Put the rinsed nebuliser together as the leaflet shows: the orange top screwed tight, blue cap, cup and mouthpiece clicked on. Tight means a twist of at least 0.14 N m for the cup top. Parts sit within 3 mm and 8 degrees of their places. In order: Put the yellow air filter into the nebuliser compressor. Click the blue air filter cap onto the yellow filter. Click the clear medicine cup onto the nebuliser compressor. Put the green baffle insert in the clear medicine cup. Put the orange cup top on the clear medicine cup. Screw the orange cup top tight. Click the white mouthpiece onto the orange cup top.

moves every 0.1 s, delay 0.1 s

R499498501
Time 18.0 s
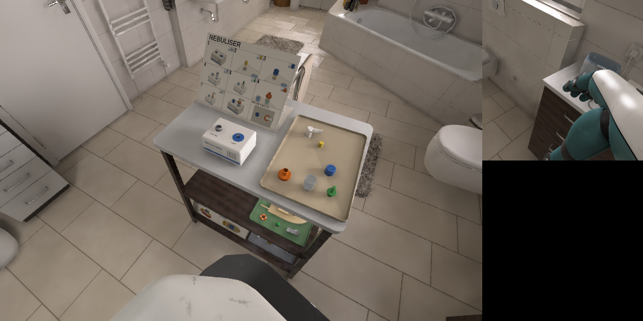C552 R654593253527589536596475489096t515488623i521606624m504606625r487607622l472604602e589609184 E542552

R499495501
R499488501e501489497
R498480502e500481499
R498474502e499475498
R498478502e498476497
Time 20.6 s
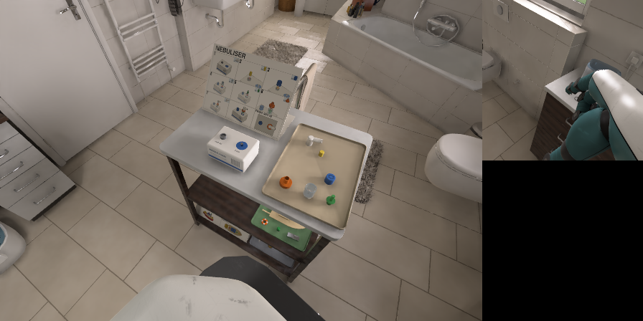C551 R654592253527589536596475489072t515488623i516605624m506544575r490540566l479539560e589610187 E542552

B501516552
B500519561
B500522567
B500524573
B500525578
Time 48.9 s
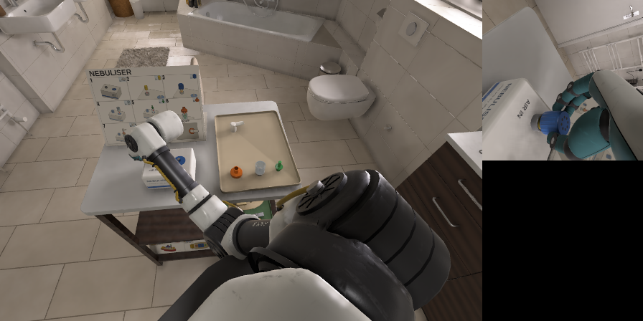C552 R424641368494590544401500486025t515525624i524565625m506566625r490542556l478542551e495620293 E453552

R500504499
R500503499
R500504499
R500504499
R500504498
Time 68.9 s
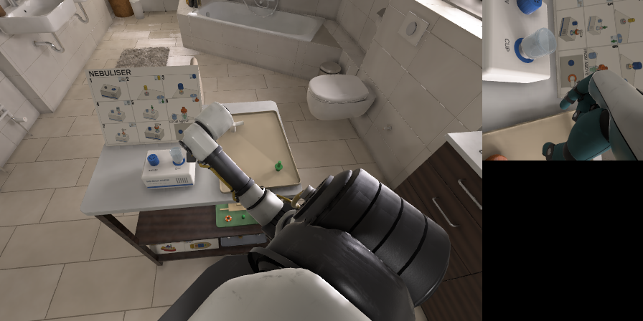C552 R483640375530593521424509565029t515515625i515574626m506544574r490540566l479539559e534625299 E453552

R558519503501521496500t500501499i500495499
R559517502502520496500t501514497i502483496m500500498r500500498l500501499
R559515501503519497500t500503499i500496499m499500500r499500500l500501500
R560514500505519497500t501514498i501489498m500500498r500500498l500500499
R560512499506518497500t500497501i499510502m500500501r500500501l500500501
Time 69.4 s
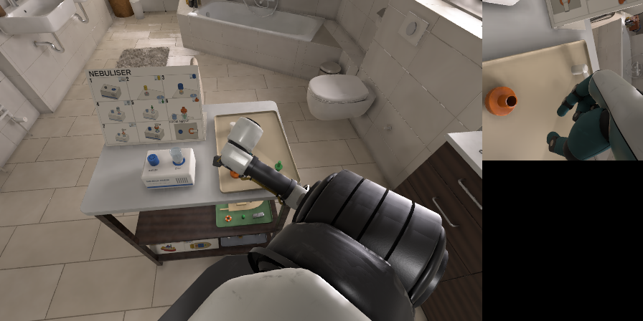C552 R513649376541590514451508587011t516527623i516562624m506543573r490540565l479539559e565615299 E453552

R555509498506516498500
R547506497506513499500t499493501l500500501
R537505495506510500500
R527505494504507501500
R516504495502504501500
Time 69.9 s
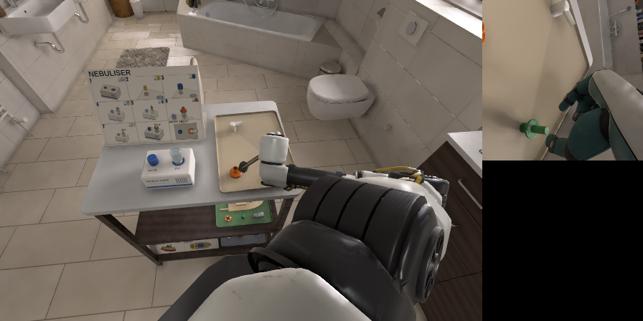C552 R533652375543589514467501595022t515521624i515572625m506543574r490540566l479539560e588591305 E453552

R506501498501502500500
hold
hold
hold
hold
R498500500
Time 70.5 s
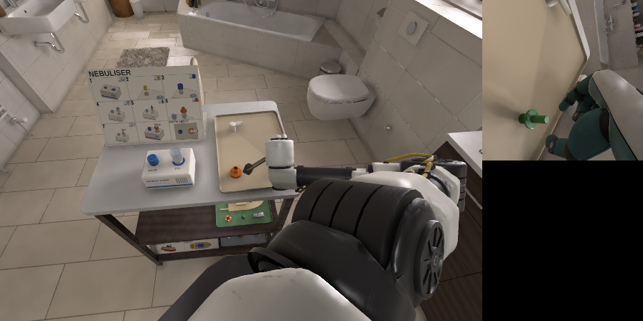C552 R535652374544589514469500595022t515521624i515573625m506543574r490540566l479539560e590587306 E453552

hold
hold
R498499500
hold
R498499500
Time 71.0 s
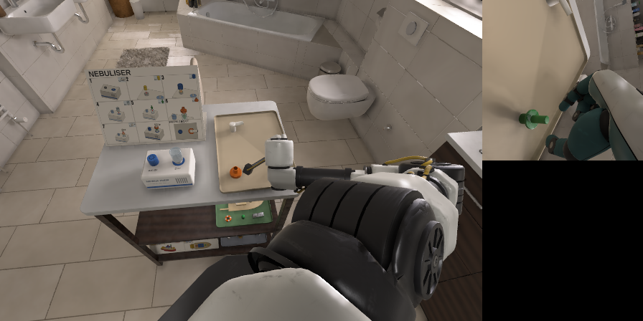C552 R535653374544589514469500595022t515521624i515573625m506543574r490540566l479539560e589589305 E453552

R498500500t500505500i500495500
R498506501
R498512501i500495500
R498514500t500504500i500495500
R498512499i500495500
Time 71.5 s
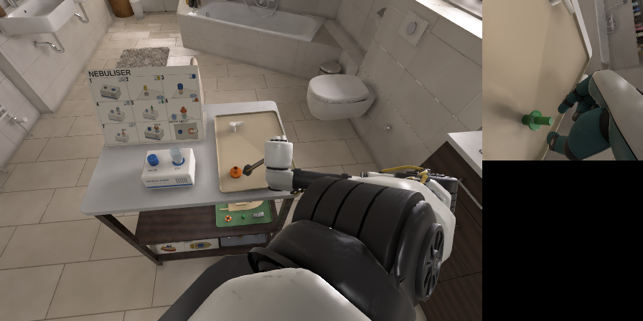C552 R535657375544589514469500595014t515526624i515567625m506543574r490540566l479539560e586597299 E453552

R498506499t500503500i500495500
R498502500t500503500i500495500
Rt500504500i500495500
Rt500504500i501495500
Rt500504500i501494500
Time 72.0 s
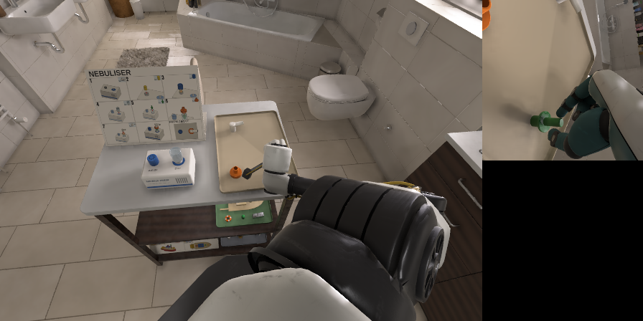C552 R534659375544589514469500595005t515531624i516559626m506543574r490540566l479539560e585600297 E453552

Rt500504500i501494500
Rt500504500i500494500
Rt500502499i500496498
Rt501506498i501492497m500500498r500500498l500500498
Rt501511496i502489495m500500497r500500497l501500497
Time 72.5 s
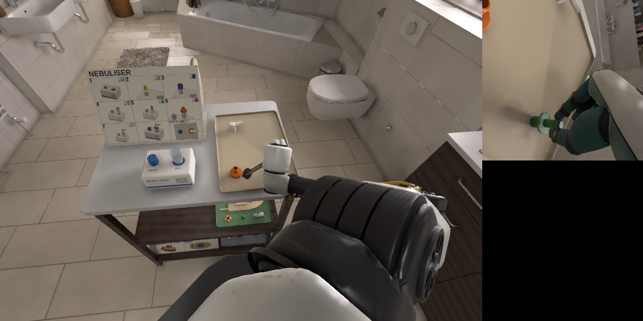C552 R534659375544589514469500595002t515532624i516555626m506544574r490540565l478539559e585600297 E453552

Rt501512496m500500497
Rt501512497i502489496m500500497r500500497l501501497
Rt501510498i502491497m500500497r500500497
Rt500506499i501494498m500500497l500500498
Rt500505499i500495499m500500497r500501497l500500498
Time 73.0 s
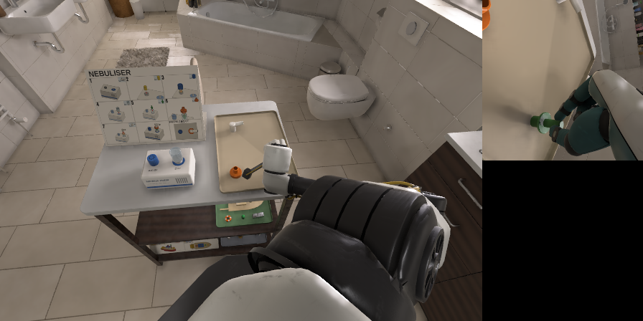C552 R534659375544589514469500595001t515534624i517555626m506544569r490540561l479540555e585600297 E453552

R499493500m500500497r500501498l500501498
R499484500i501494498l500501499
R491480501499499499500m500501500
R477483504498496498500
R459485506497493499500
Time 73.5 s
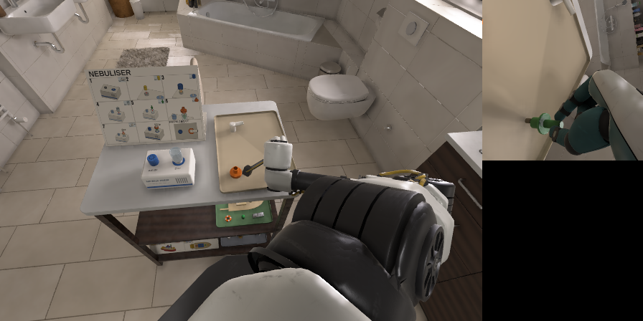C552 R532654375544589514468501595001t515533625i516555626m506544566r490541559l479541553e584599301 E453552

R445484506496489499500
R437483504496486499500
R436482502496485500500
R437480500496484501500
R438477499497482501500
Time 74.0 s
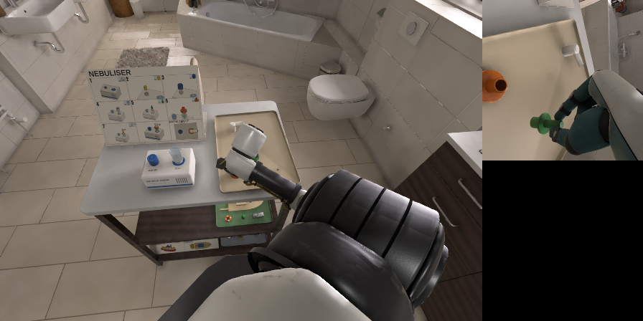C552 R502645377541590518446508584001t515533624i516555626m506545567r490541559l479541553e551623297 E453552

R440475497498481502500
R440473495499481502500
R441471493500481502500
R442470492501480502500
R444469491502480502500
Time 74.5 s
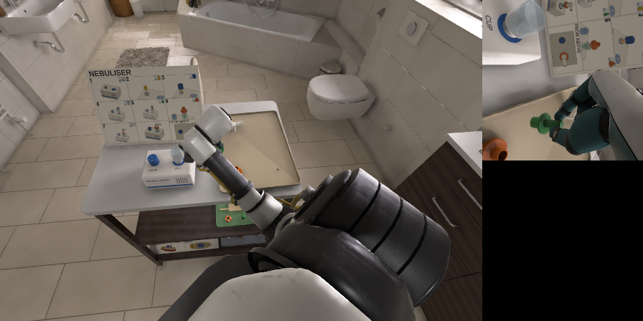C552 R471631375530591529421507561001t515533624i516555626m506545567r490541559l479541553e518626296 E453552

R445469489503480502500
R449473488504480502500t502506498i501495498m500499500
R454479487505482502500
R465490489504486502500i501494498
R478503491503491502500t501505499
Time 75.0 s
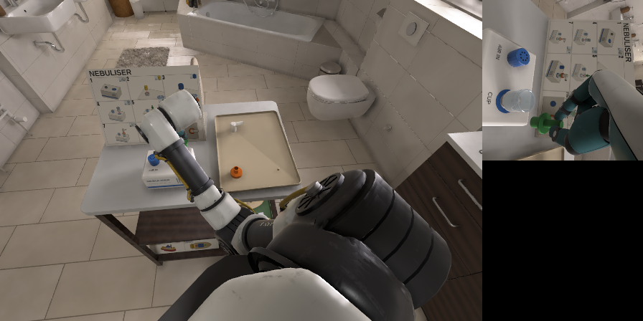C552 R447620371517589542406502534001t516534624i517556626m506544567r490541559l479541553e497622292 E453552

R490509494502495502500
R497506497501498501500
hold
Ri500495498
R500499498
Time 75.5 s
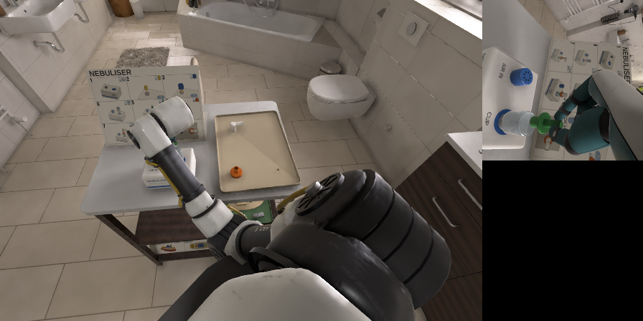C552 R444623370513589544404500529001t516533624i517555626m506544567r490541559l479541553e497622290 E453552

hold
hold
R501498498
R501498497
hold
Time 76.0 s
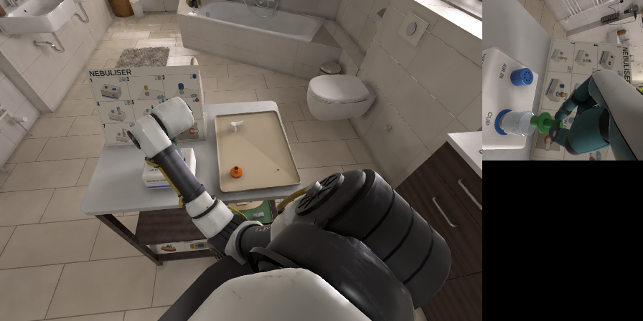C552 R444623370513589544404500529001t516533624i516555625m506544567r490541559l479541553e497623289 E453552

R500498498
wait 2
R500499499500500498500
R499501500500500494500
R499503500500500493500
R499504499
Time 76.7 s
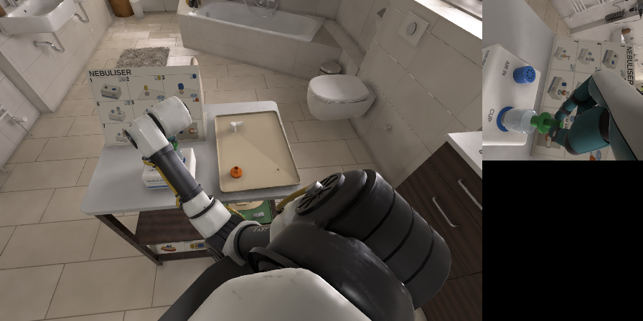C552 R444624370519588544405505529001t516533624i516555625m506544567r490541559l479541553e494622289 E453552

R500504499
R500504498
R500504499
R500504498
R500505498
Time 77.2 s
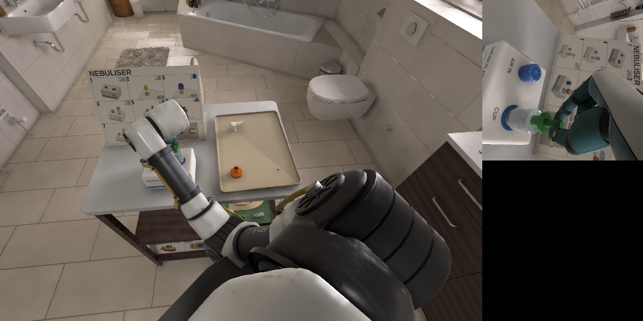C552 R444627370519588544405506529001t516533624i516555625m506544567r490541559l479541553e495622288 E453552

R500505498
R500504499
R500504499
R500504499t500506498i501495499r500501501
R500505499
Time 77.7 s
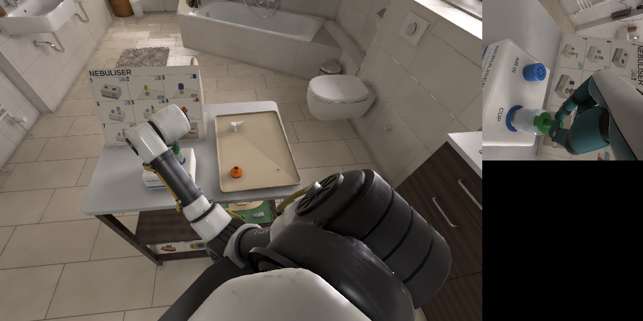C552 R444630370519588544405506529001t515534624i516556626m506544567r490541559l479541553e497623287 E453552

R500504499
R500504498
R500506498i501493498r499500499
R500505499i501494498
R500505499
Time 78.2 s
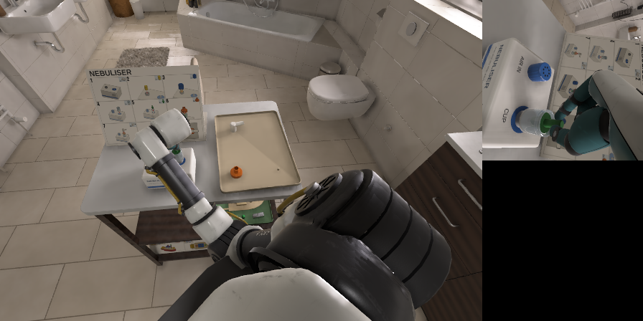C552 R444633370519588544405506529001t515534624i516556626m506544567r490542559l479541553e498624286 E453552

R500504499
R500504498
R500502499
R500501499
R500502499
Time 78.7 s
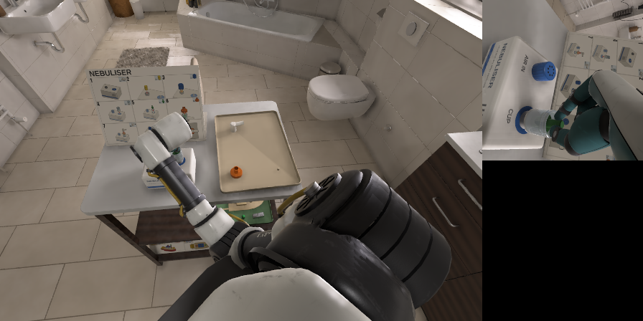C552 R444635370519588544405506529001t515534624i517556626m506544567r490542559l478541553e498624286 E453552

Rt501507498i501493498
R500499499t502509497i501492497m500501498r500500499l500500499
Ri501491497r500501498
Rm500500497l500501498
Rm500500498r500501498
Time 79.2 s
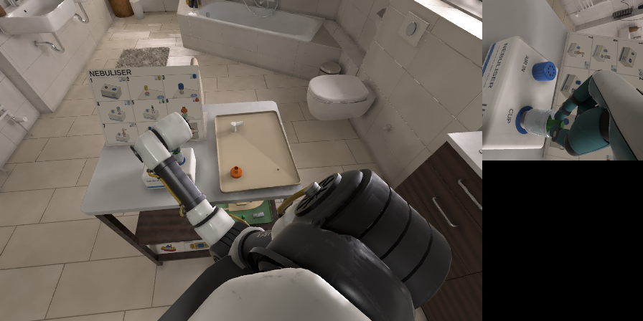C552 R444635370519588544405506529001t515534624i516555626m506545565r490542558l478541552e498624286 E453552

hold
hold
R500498499t501507498i501493498
R500497499t500503499i500497499
R500496499t500499500i500501500
R500495499t500497500i500503500
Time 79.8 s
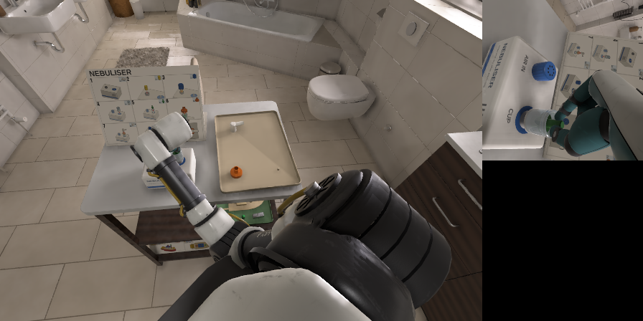C552 R444635370519588544405506529003t515533624i516556626m506545564r490543556l478542551e498624286 E453552

R500491498t500495500i499505500
R500486498t500491500i499512499m500501503r500500503l500500502
R499480499t500495501i499509500m500500504r500500504l501498505
R500478499t500499501m500499504r500499503l500499503
R500484499m500499507r500497504l501498505
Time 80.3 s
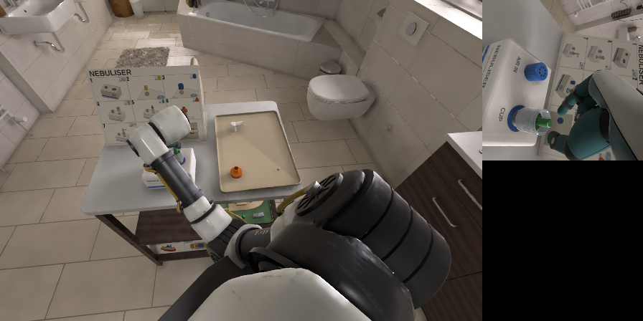C552 R444627370519588544405506529014t515526625i515567626m506544568r490542560l478540555e496623288 E453552

Rr500498504
Rm500500505r500499504l501499504
hold
Rr500500502
Rt500499500i500501500m500500502
Rt500491502i500511502m499501511
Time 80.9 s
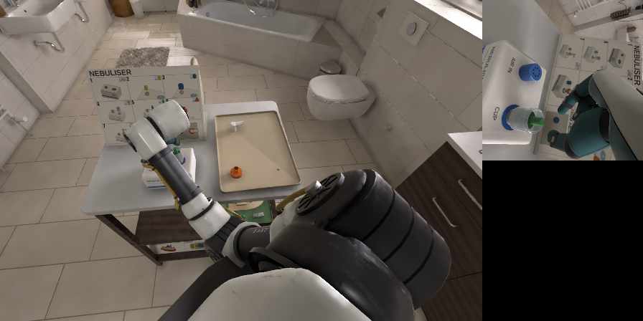C552 R444627370519588544405506529014t515527625i515568626m507544575r490540566l479539559e495622288 E453552

Rt500477502i502524502m498511533
Rt500467499i506532499m497536547
Rt500470496i506526496m500554538
Ri507515496m502544519
Rm502528502
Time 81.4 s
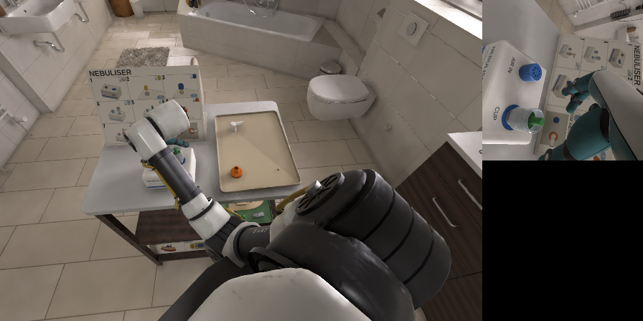C552 R444627370519588544405506529092t515491624i521603625m505592626r490540566l479539559e495622288 E453552

Rm501514499
hold
hold
R512494498499500500500t500504501i500497501m500497500
R526492499497500501500t500516502i500484502m500487501
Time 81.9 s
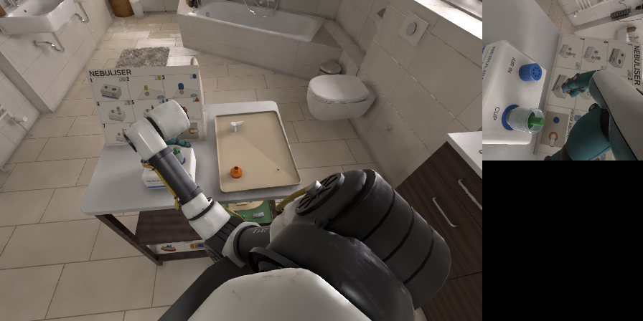C552 R447626370519588543405507529096t515490623i524604624m506604625r490540566l479539559e497622289 E453552

R542496500493500503500m500487500
R551503501490500505500t500507500i500493500m500489500
R551507501489500505500t500504500i500497500
R545508501489500505500t500503500i500499500m500499500
R540510500489501505500t501509500i499495500m500497500r500500498l500500499
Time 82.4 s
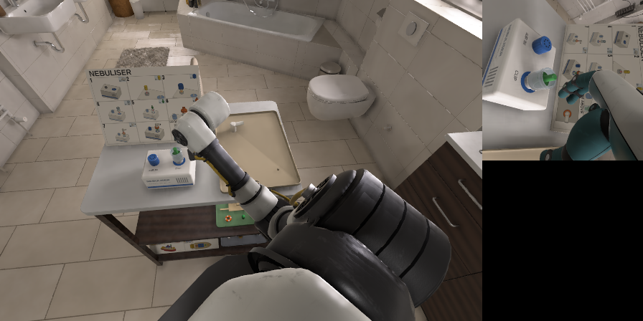C552 R470629370512595528404504528071t515504625i524590626m506591625r490540566l479539559e532623304 E453552

R536512499489501505500t500503500i499500500m500498500r500500501l501500500
R533514499489500505500t500498500i500500499m500499500r500500501l500500501
R533516500490500505500i500501500l500500501
R535523501489500505500t500497500
R536532501488501505500
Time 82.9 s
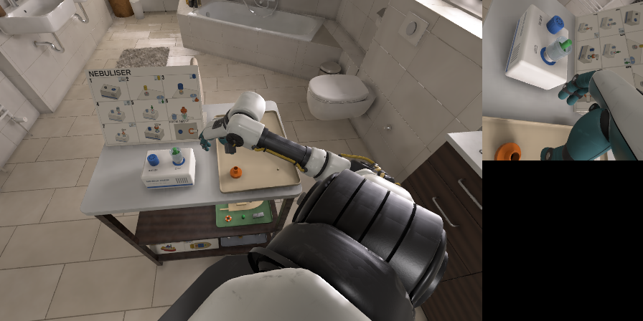C552 R488639370505599509404502528070t515504625i523589625m506589625r490540566l479539560e574595317 E453552

R529536501490501505500
R519534501493501504500
R509529501496500502500
R504523501
R500513500
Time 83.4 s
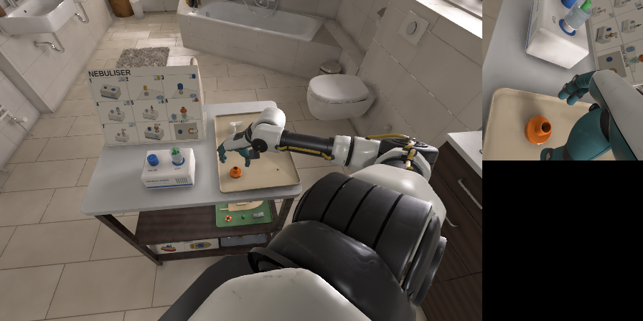C552 R495654370500600500404500529070t515504625i523589626m506589625r490540566l478539560e580590316 E453552

hold
hold
hold
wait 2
R498499500
hold
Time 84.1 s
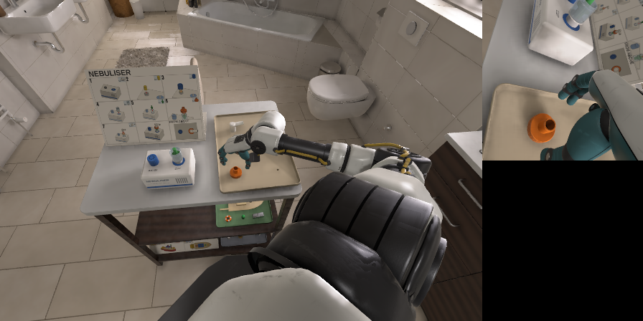C552 R495655370500600500404500529070t515504625i523589626m506589625r490540566l478539560e580592315 E453552

hold
hold
R499508499t500504500i500496500m500495500
R499517499
R499524499499501501500t500504500i500496500m500495500
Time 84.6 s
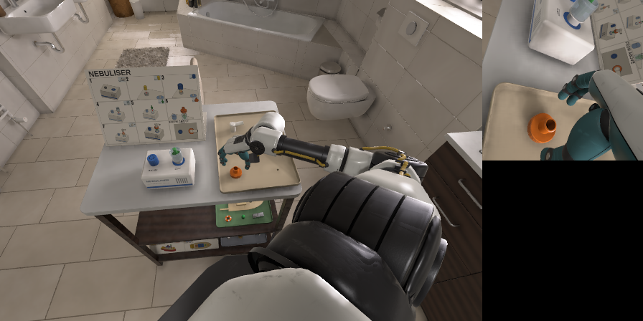C552 R495659370501600500404500529064t515507625i523586626m506586625r490540566l478539560e578597313 E453552

R499523499t500504500i500496500m500495500
R500521499t500504500i500496500m500495500
R499515499t500504500i500496500m500495500
R499508500t500504500i500495500m500495500
Rt500504500i500495500m500495500
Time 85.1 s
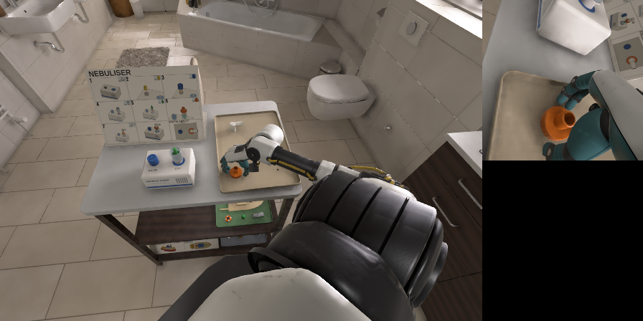C552 R495668370500600499404500530052t515512625i523581626m506579625r490540566l478539560e573605308 E453552

Rt500504500i500495500m500495500
Rt500504500i500495500m500495500
Rt500504500i500495500m500495500
Rt500504500i500495500m500495500
Rt500499500i500494500m501500500
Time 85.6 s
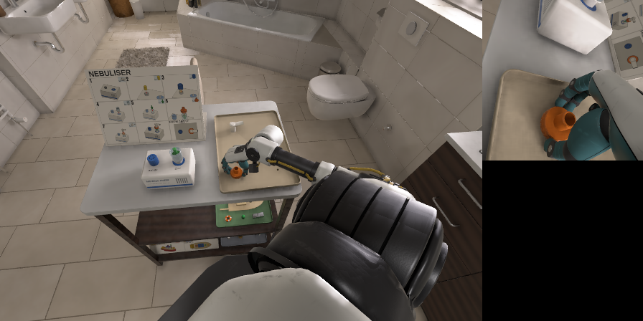C552 R495668370500600500404500530042t515516625i523573626m506572626r490540566l478539560e573605308 E453552

Ri500494500
Rt500508499i500498499m500497499r500500499l500500499
Rt501516498i500496499m499493498r500500497l501500497
Rt501514498i500498499m499495499
Ri499495499m500494498r500500497l501501497
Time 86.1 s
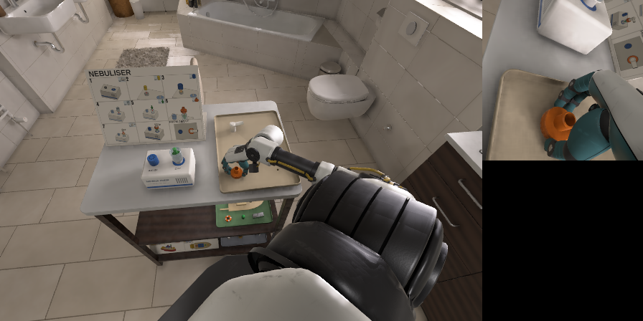C552 R495668370500600500404500530039t515517624i524572626m506572625r490540564l479539558e573605308 E453552

Rt501513498i499494499r500500497l501500497
R499495499m500493498
R499490499r500500497l500500498
R498480500500498500500t501514498i499493498r500501497l500500498
R497468501500495500500m500493498l500500498
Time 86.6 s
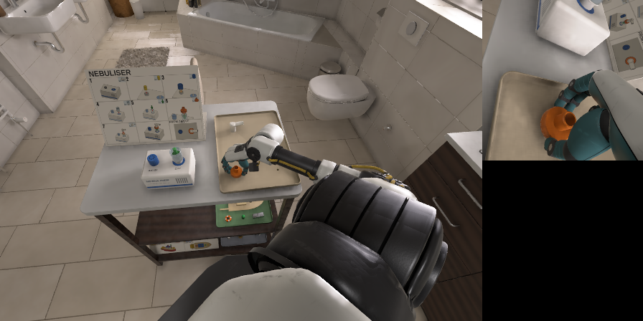C552 R495665370500600500404500529039t515517624i523571625m506572625r490540560l479540554e574602310 E453552

R491456504500488500500r500501497l500501498
R482447509500481500500
R473447513500476500500t501517497i499493499m500492498r500501498l500501499
R467454513500475499500t501518497i499492499m500491498l500501499
R462460511500474500500r500501499
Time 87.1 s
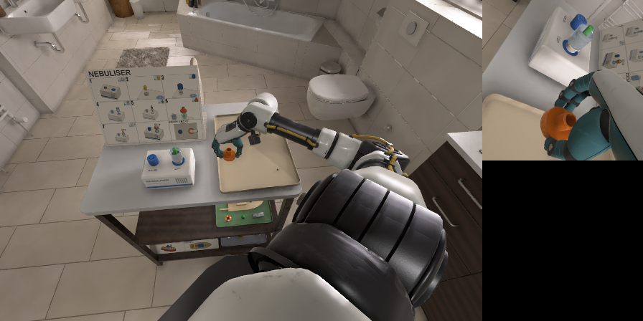C552 R485641375500600500400500497039t515517624i523571625m506572625r490542557l478541552e567596323 E453552

R456466508500474500500m500491497r499501499l500501499
R451470506500473500500
R445475500500472499500
R441478494500473499500
R444484486500477499500
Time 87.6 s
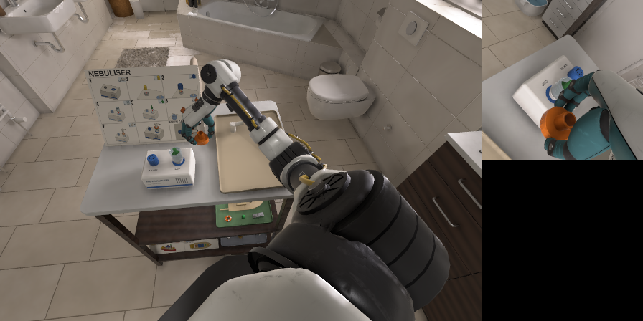C552 R458627376500600500415500448039t515517624i523571626m506571625r490542556l478542551e523604329 E453552

R452491482500482500500
R466500483500489500500
R479507487
R490507492
R496503496
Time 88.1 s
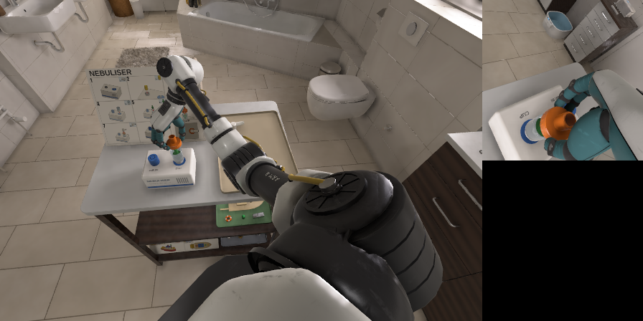C552 R445629370500600499422500437039t515517624i523571626m506571625r490542556l478542551e503603325 E453552

hold
hold
hold
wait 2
R502499498
R502498498
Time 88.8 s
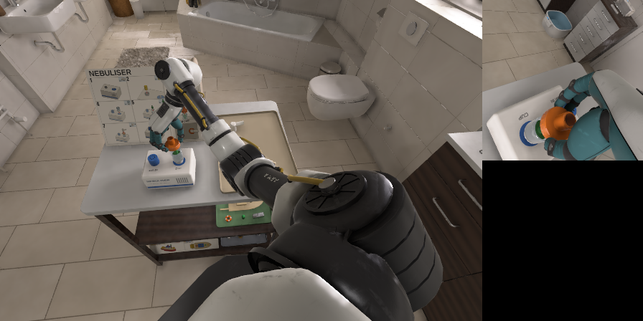C552 R445629370500600499422500437039t515517624i523571626m506571625r490542556l478542551e503603325 E453552

R501498498
hold
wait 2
R500500498
R500502498
R500504498
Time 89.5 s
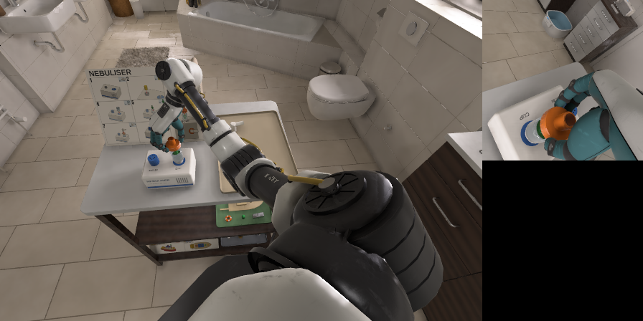C552 R445629370500600499422500437039t515517624i523571626m506571625r490542556l478542551e503603325 E453552

R500504499
R500504499
R500504499
R500504498
R501504498
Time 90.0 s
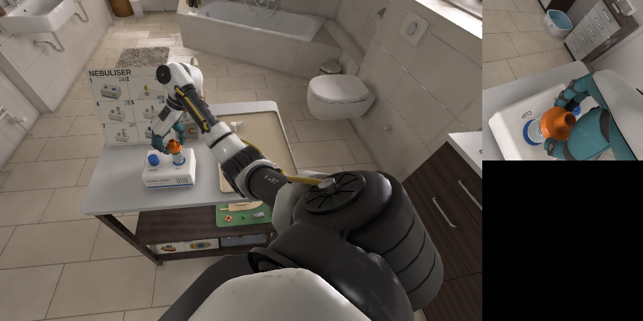C552 R445632370500600499422500437039t515517624i523571626m506571625r490542556l478542551e503604324 E453552

R501504498
R500504499
R500504499
R500504498
R500503498
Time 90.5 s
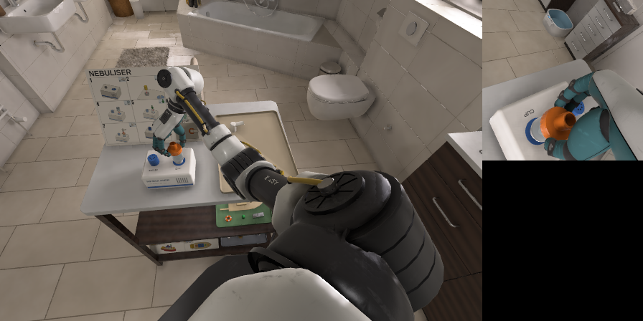C552 R445636370500600499422500437039t515517625i523571626m506571625r490542556l478542551e503605324 E453552

R500501498
R500500498
R500501499
R500498499
hold
hold
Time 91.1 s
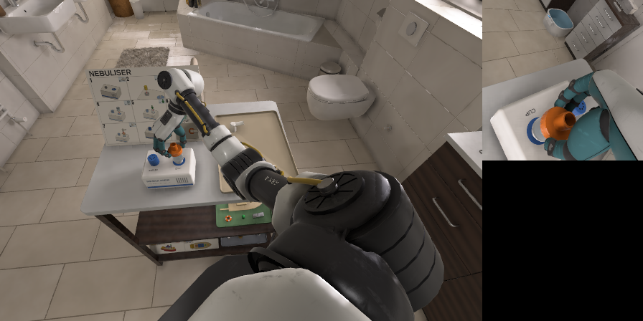C552 R445636370500600499422500437039t515517625i523571626m506571625r490542556l478542551e503605324 E453552

Rt500518497i499492498r500501500
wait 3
R500499499501508500500
R500499499501520500500
R500500499500531500500
R500500499500538500500
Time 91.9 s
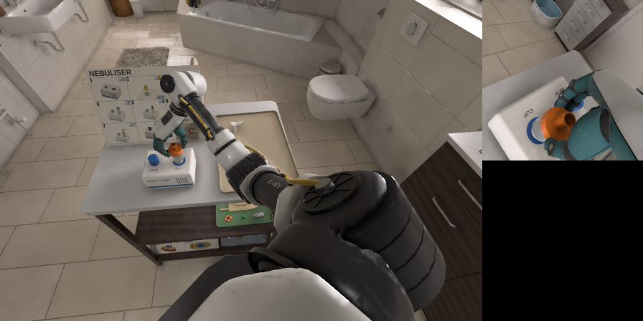C552 R445636370500600500407500464039t514517624i523571625m506571625r490543556l478542551e508609321 E453552

R500499500500541500500
R500499500500543500500
R500500500500543500500
R500500499501542500500
R500500499501542500500
